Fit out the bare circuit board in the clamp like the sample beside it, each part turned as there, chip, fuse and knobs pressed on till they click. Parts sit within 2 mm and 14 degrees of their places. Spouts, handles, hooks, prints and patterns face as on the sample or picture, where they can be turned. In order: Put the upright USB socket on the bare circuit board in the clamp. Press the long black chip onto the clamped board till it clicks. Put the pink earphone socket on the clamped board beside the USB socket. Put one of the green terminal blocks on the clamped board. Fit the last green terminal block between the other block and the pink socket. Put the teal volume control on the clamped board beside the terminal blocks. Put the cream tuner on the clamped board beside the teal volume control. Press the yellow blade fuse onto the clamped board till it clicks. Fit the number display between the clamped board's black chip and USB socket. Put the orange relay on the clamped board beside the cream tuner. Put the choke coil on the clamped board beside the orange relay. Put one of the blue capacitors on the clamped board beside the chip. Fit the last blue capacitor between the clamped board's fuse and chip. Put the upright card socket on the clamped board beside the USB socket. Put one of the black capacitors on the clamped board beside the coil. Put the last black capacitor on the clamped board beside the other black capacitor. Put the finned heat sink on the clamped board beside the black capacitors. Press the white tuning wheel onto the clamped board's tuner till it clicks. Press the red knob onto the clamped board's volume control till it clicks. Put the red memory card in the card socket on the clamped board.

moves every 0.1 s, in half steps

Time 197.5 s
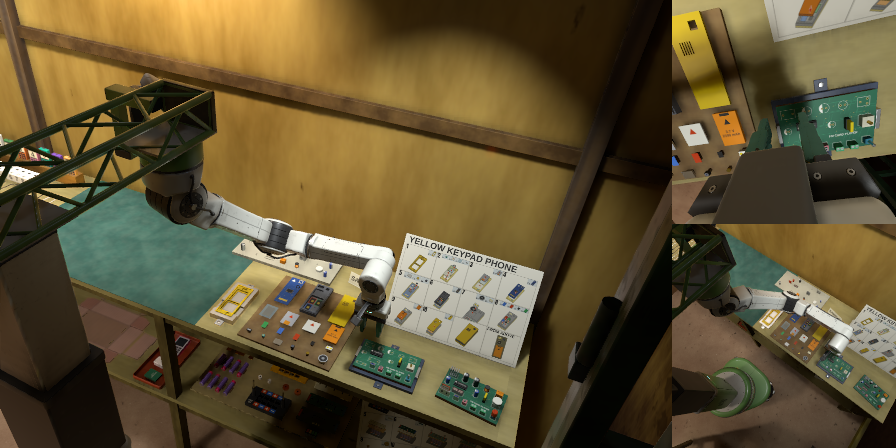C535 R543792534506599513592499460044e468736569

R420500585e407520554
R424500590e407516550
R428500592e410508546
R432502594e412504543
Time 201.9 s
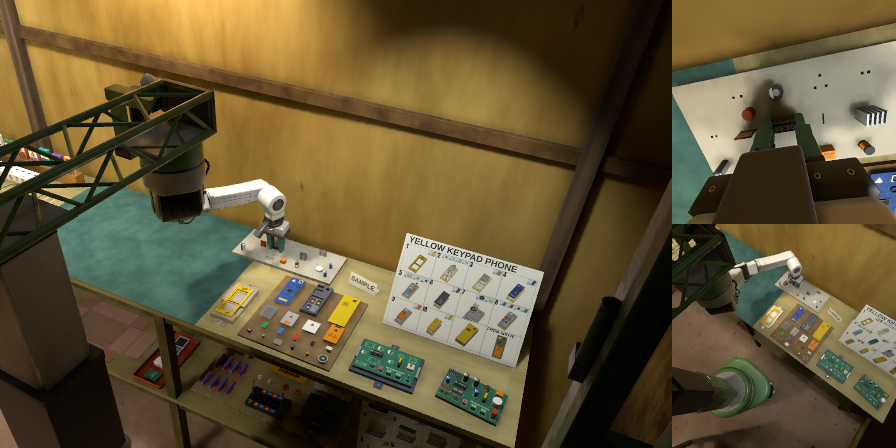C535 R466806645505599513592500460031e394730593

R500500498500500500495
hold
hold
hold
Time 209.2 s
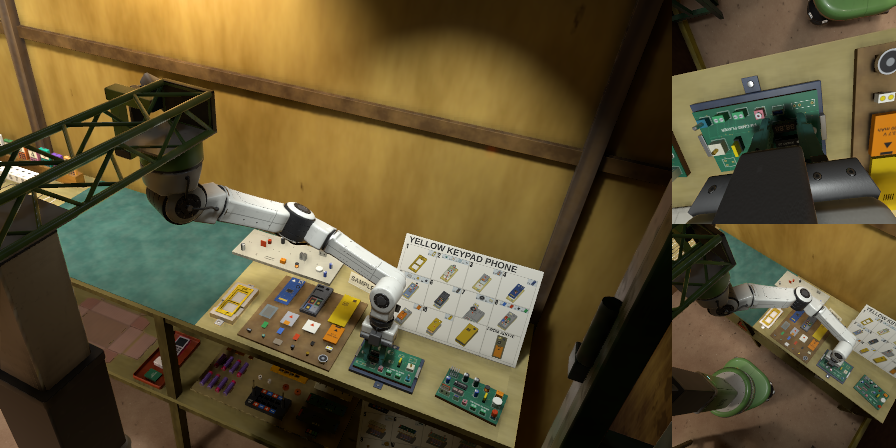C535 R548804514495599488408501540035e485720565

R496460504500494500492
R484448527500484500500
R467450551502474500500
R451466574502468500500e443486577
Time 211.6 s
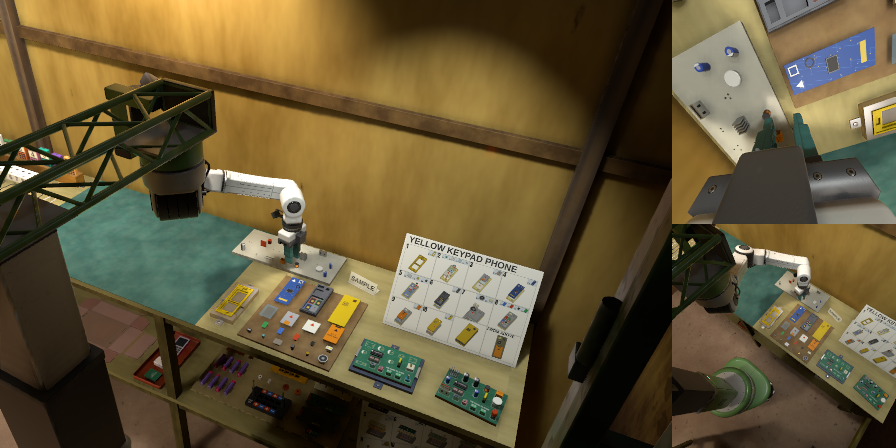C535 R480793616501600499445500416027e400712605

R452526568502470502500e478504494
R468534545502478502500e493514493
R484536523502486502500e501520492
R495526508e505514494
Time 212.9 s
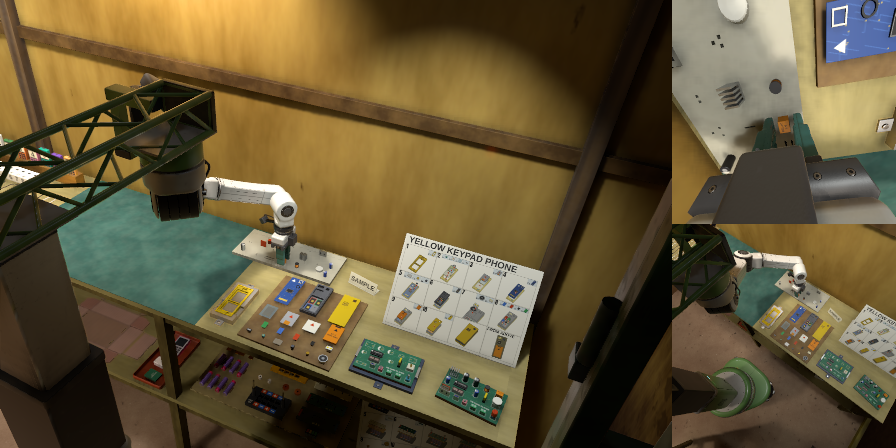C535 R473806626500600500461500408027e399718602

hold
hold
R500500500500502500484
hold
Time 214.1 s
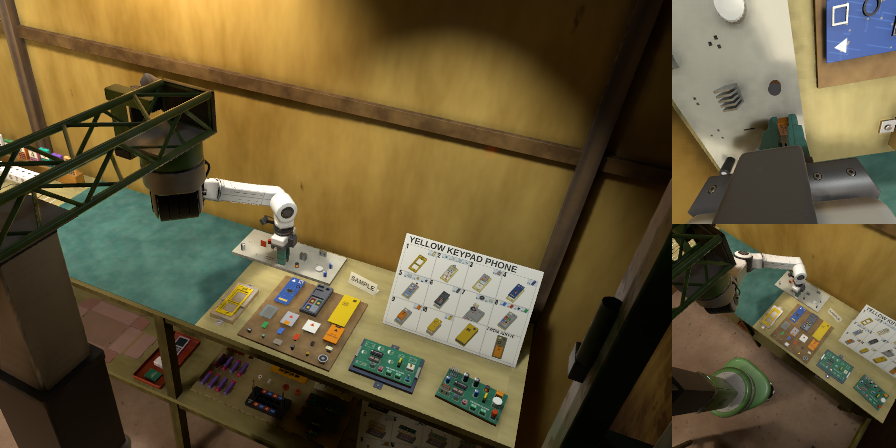C535 R473807626500600500460500408014e399718602

R502480500
R504456496
R514434481
R528428460e501466516
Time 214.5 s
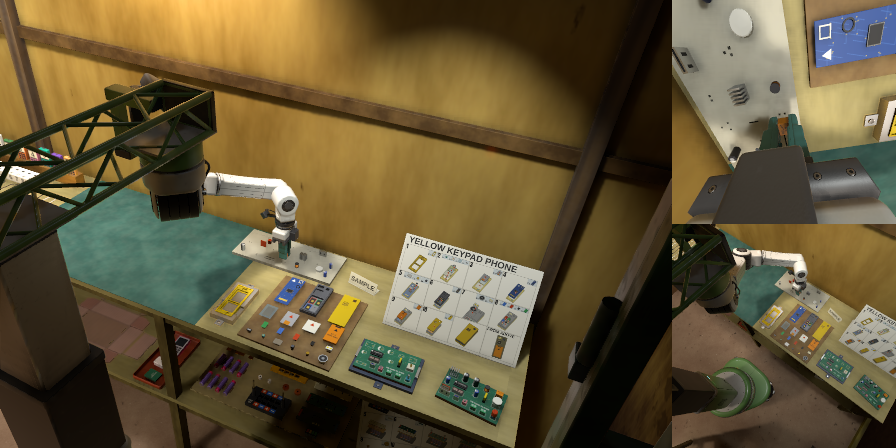C535 R475797623500600500460500408014e398715603

R546444438e519474516
R557470421
R564490411500500500500
R566496409
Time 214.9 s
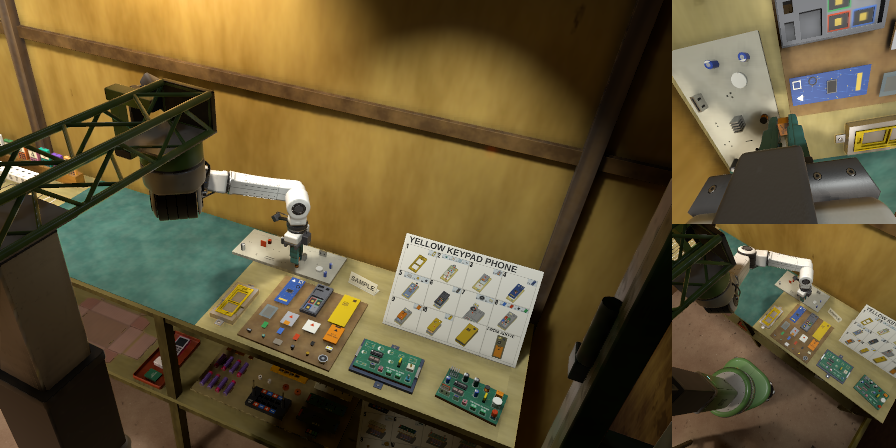C535 R487791607500600500460500408014e405713605

R566500409
R566500409e571516496
R566500409e575512494
R566500409e577514491
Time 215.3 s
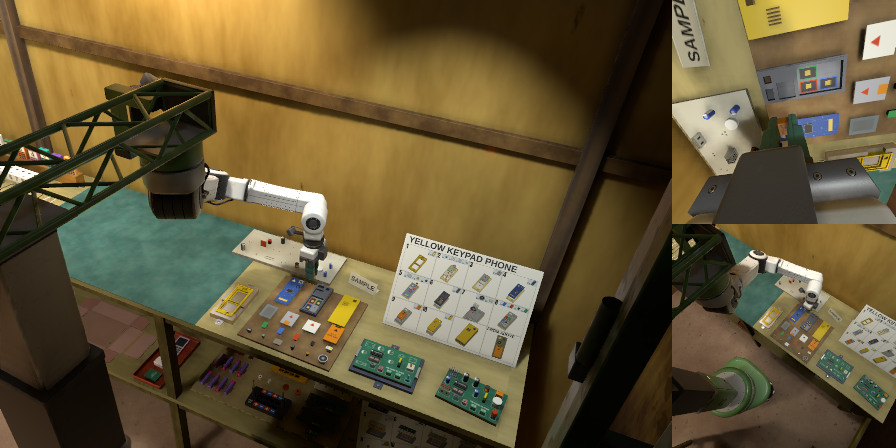C535 R501791588500600500460500408014e419716605

R564500409e580518485
R564498409e582516481
R566498409e584516475
R566500409e587514469
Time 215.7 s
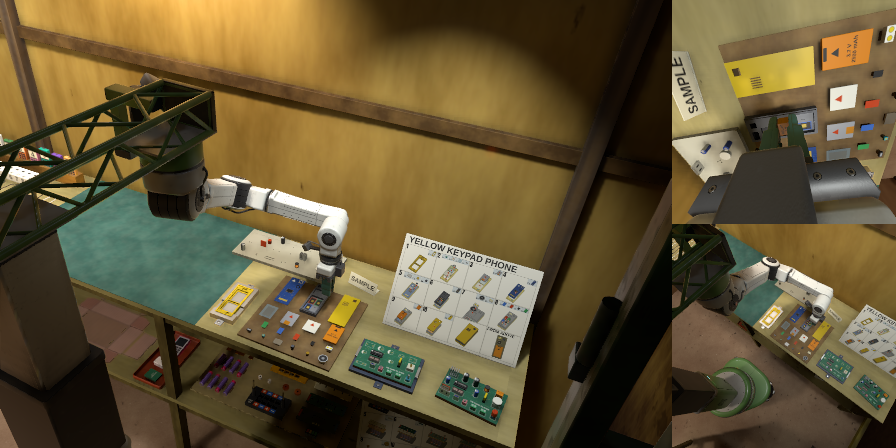C535 R514791569500600500460500408014e436720601

R566500411e587512465
R564500409e586510461
R566500409e586508455
R568498412e587504449
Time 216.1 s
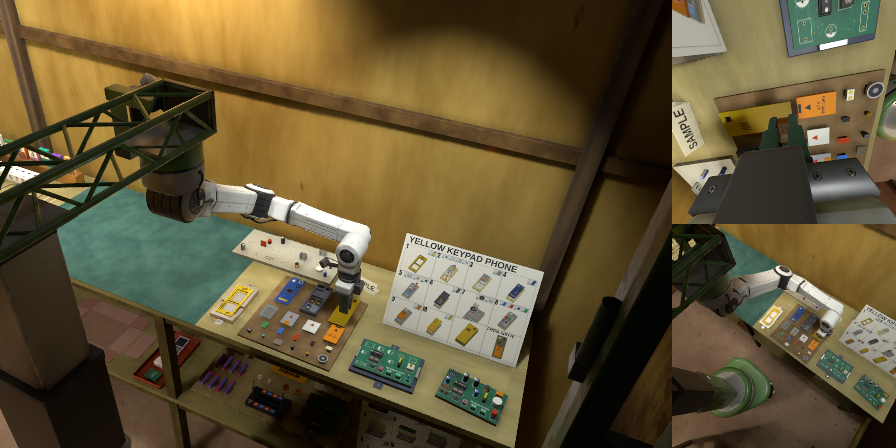C535 R528791550500600500460500408014e455722592

R571498418e587500445
R577500422e588496439
R586500431e588490433
R592498438e587484427
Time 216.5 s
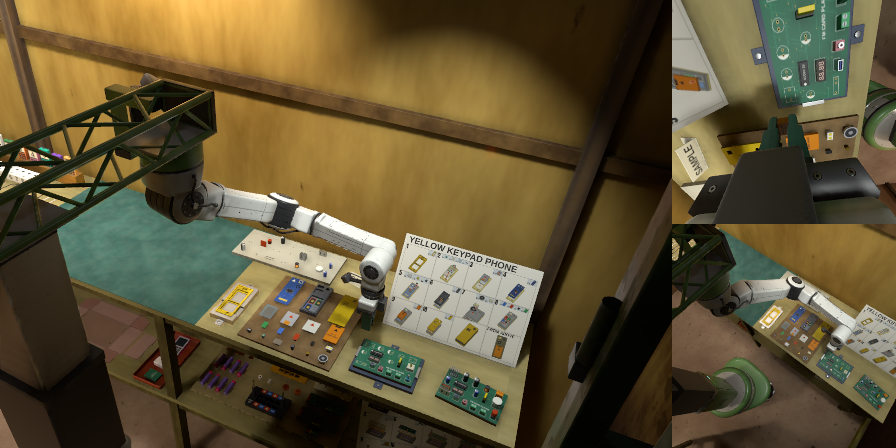C535 R545791534500600500460500408014e473721579

R595498444e583480421
R599498448e580476413
R601500450e579472400
R596504452500498498500e574470392
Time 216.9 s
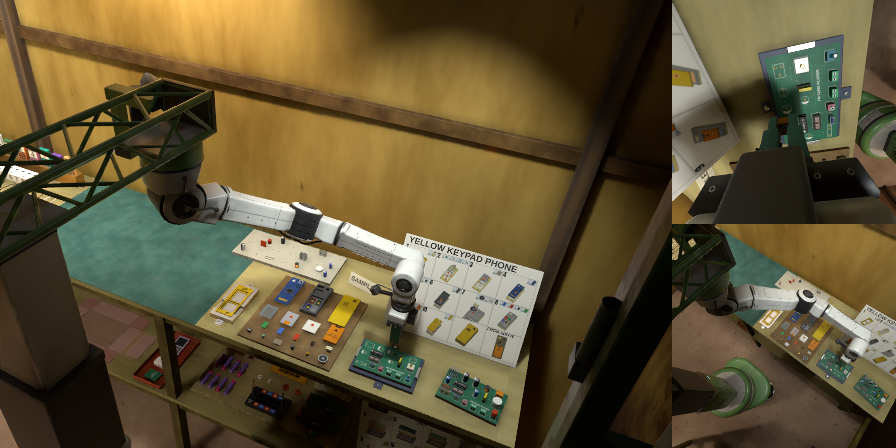C535 R563791524499600500460500408014e491716560

R580518461
R563532469
R544540482
R521542492
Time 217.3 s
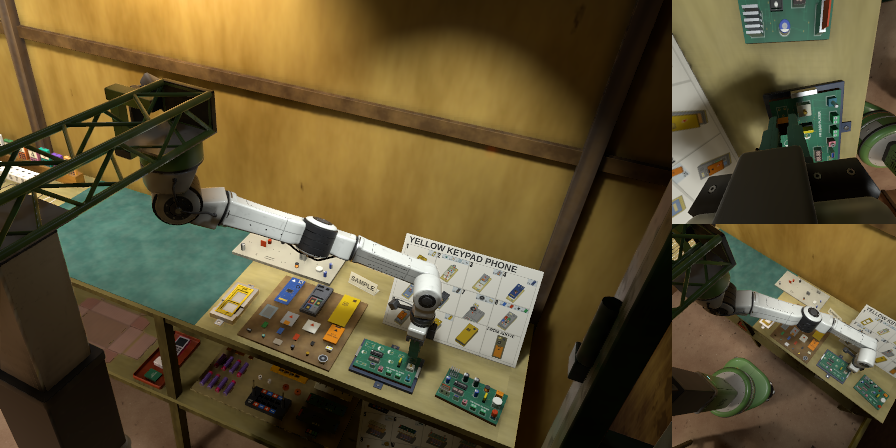C535 R576797517499600500461500408014e501712537

R506536503
R502524504
R500510502
R500502500
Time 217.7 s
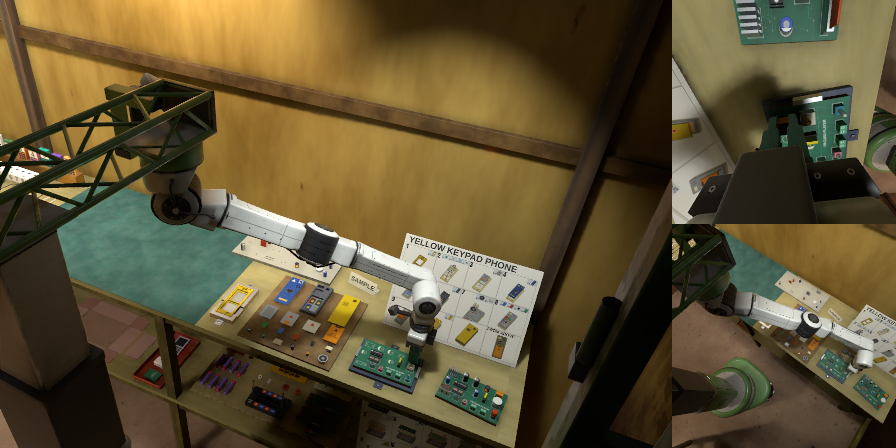C535 R577802517500600500461500408014e502712530

hold
hold
hold
R500502500
R500506500
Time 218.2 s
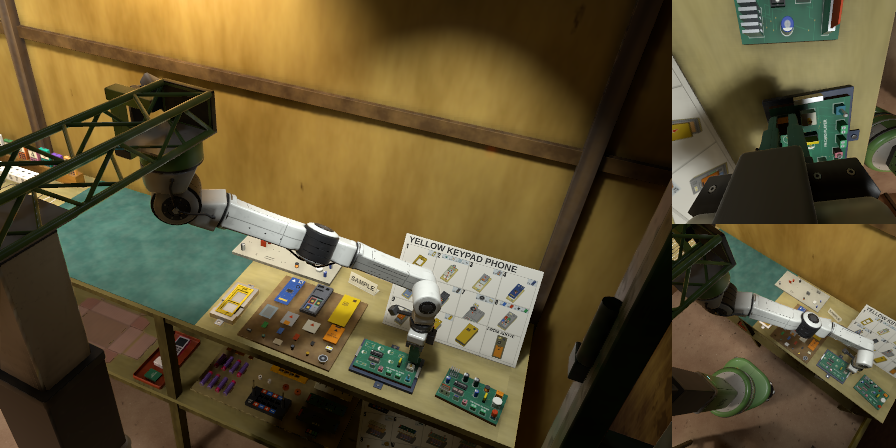C535 R577802517500600500461500408014e502712530

R500508500
R500510500
R498510500
hold
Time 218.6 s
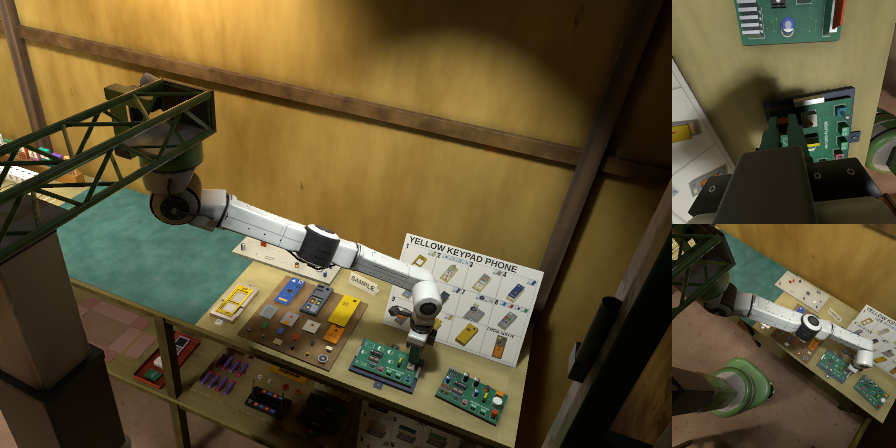C535 R577803517500600500461500408014e502712527

hold
R496504502
R496498502500500502500
hold
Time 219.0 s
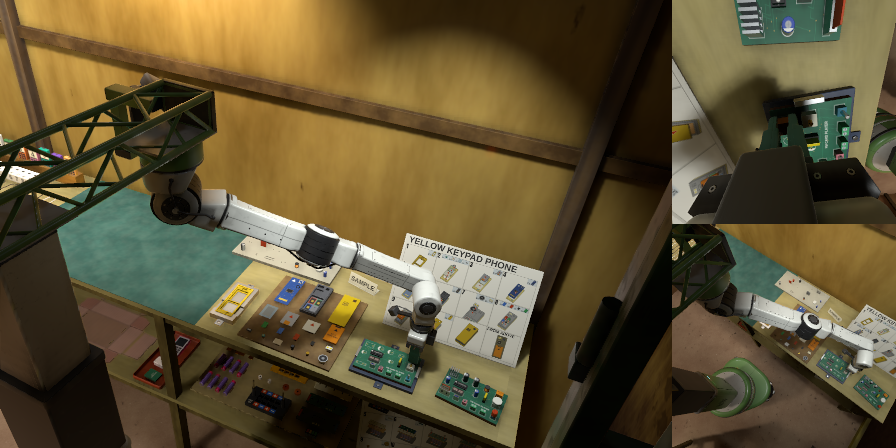C535 R577803517500600500461500408014e502712529

hold
hold
R498502500
R500506500
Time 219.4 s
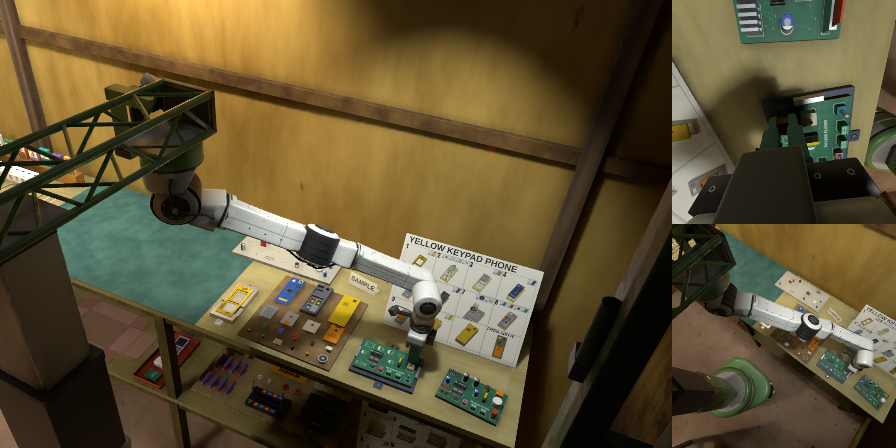C535 R577803517499600500461500408014e502712528

R500508500
hold
hold
R500500500
hold
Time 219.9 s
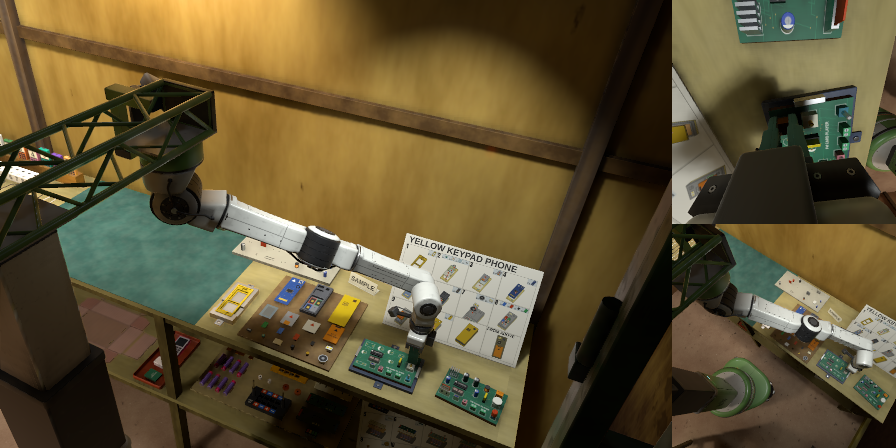C535 R577804517499600500461500408014e502711526

hold
R500500500500500500510
R498500500500500500504
hold
hold
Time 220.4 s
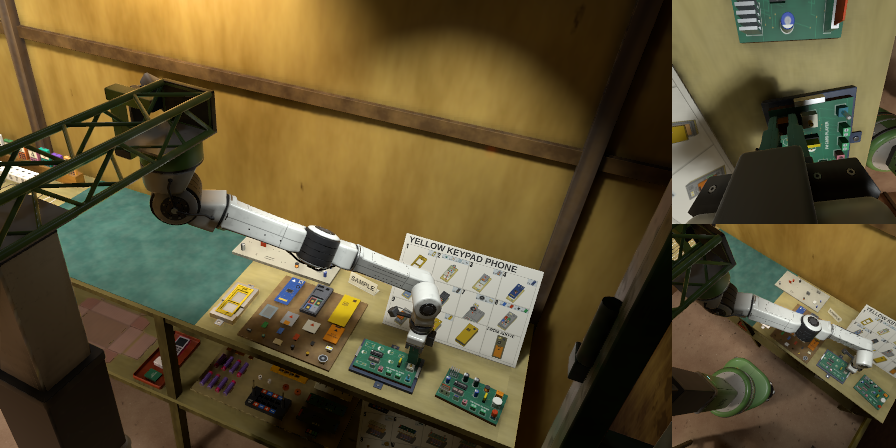C535 R577804517499600500461500408015e502712526

R500500500
hold
hold
hold
hold
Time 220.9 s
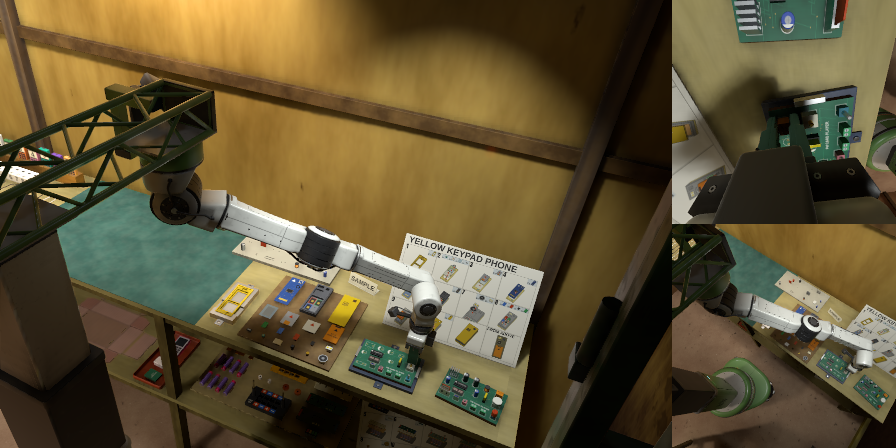C535 R577804517499600500461500408018e502712526

R500476500
R498456502500500498508
R485454511
R469464515498500498500
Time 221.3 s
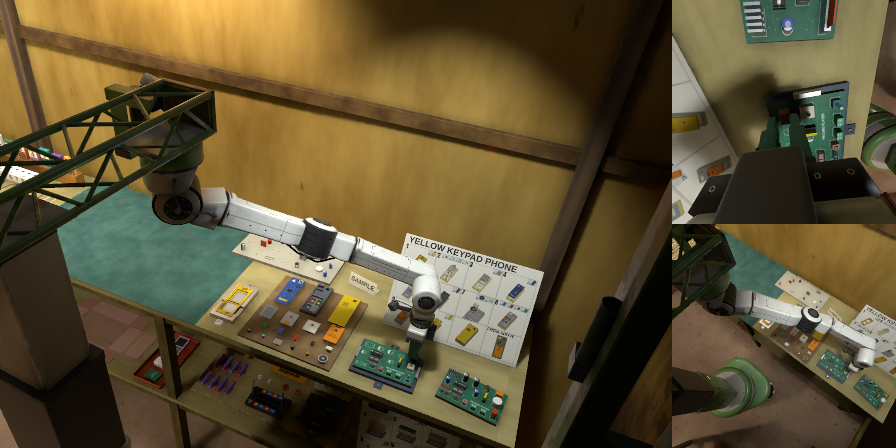C535 R576798518500600500461500408018e500713539

R462468519498500496500
R449474528498500496500
R429486536496500496500
R410494546497500494500
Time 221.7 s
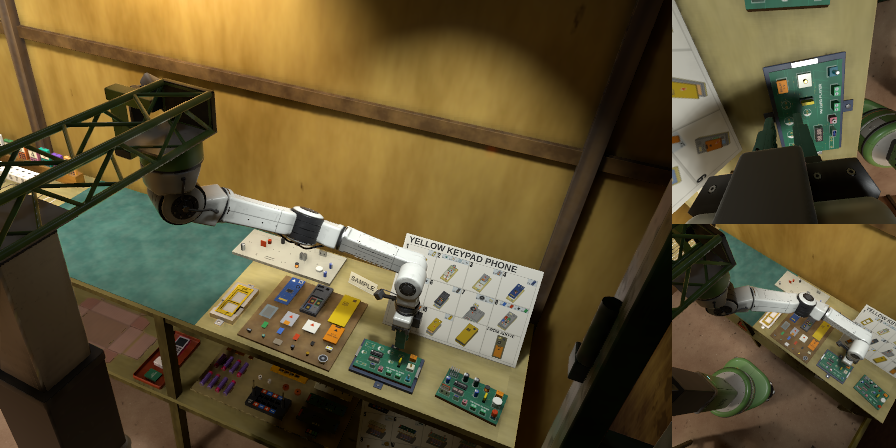C535 R565793524504600499461501408026e490718560

R401498552497502494500
R399498554497502494500
R401500558497500494500
R406500566497500492500
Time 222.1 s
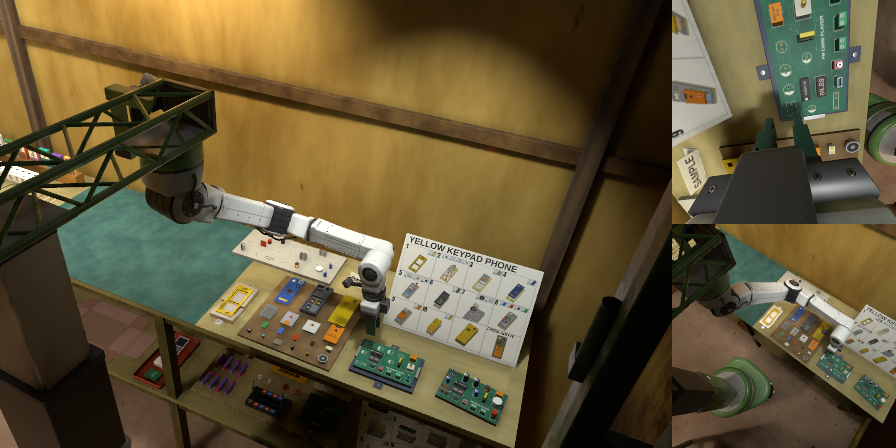C535 R544792535510599497461501408026e468727579

R415500577495500492500e386518564
R422500586497500494500
R430500592497502494500
R435500597497502494500
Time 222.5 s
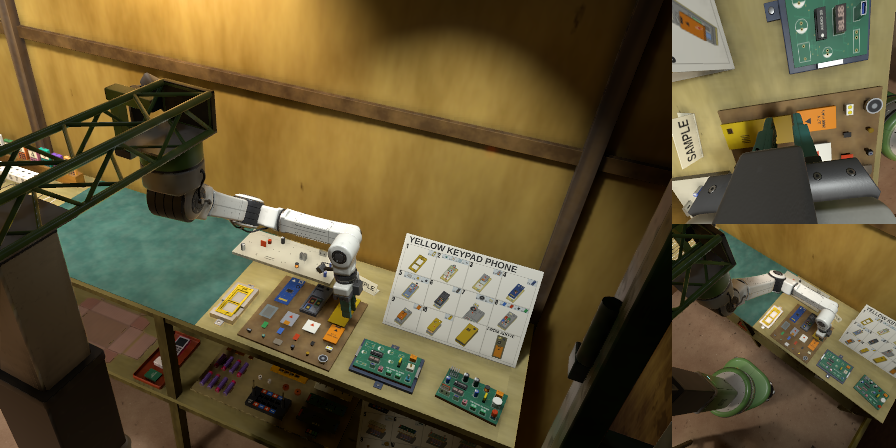C535 R530792550515599494461501408026e444730591

R439500599497500494500
R439500599497500494500e399490527
R439500599497500492500e402488522
R439498599497500492500e404488514
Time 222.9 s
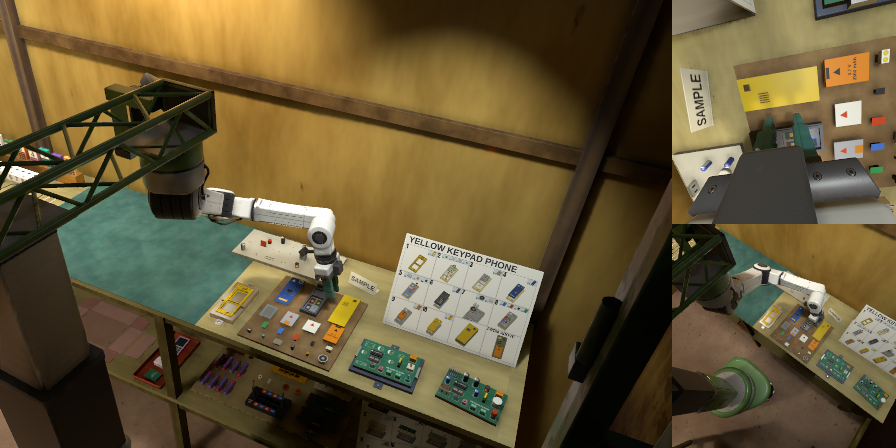C535 R517792571520598492461500408026e422729597

R439498597497500492500e411490506
R437500597497500494500
R437500599497500494500
R439498599497500492500
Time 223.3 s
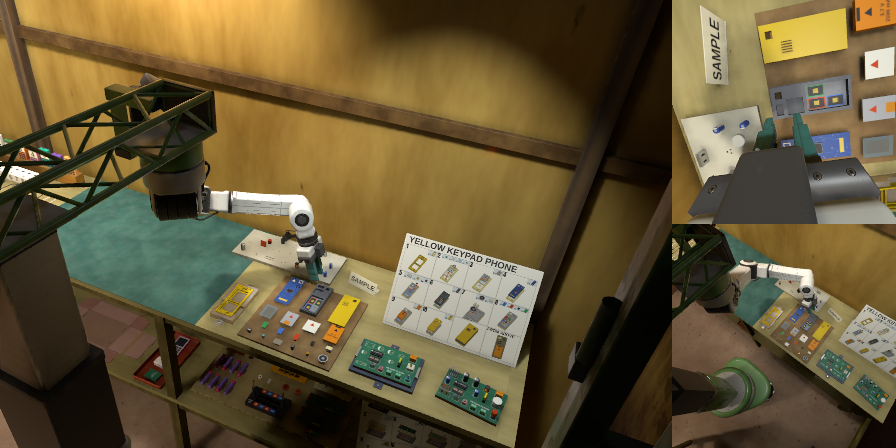C535 R504792591526596489461500408026e404727598

R439498599497500492500
R440504595497500492500
R444512590497500492500e462496493
R456522572499500494500
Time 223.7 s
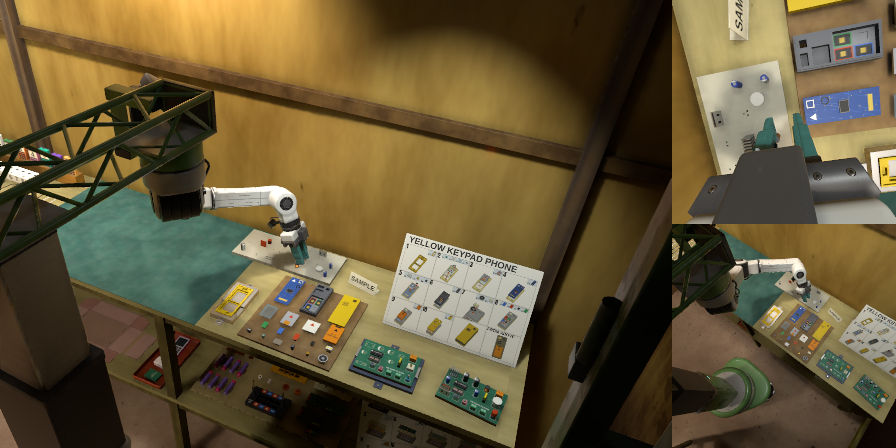C535 R490793614533593486461500408026e393726596

R472532546500500496500
R486534521500500498500
R495524506
R500512500
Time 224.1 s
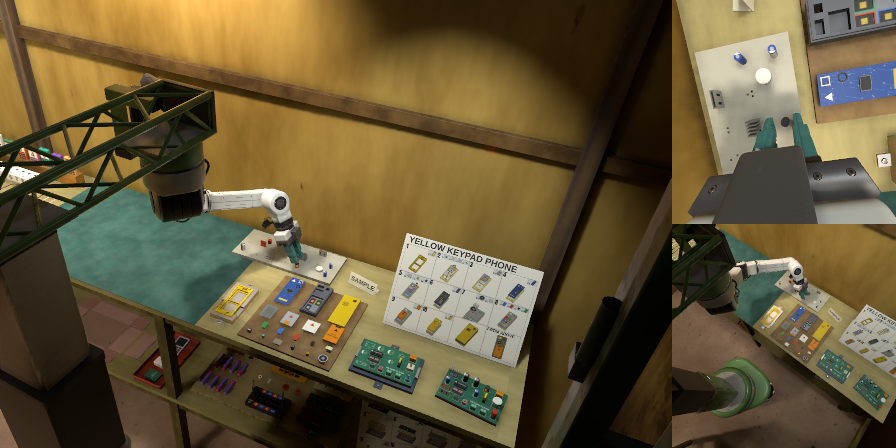C535 R486799621534593486461500408026e393728594

R500504498500500500500
R500500500
hold
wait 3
R502510498
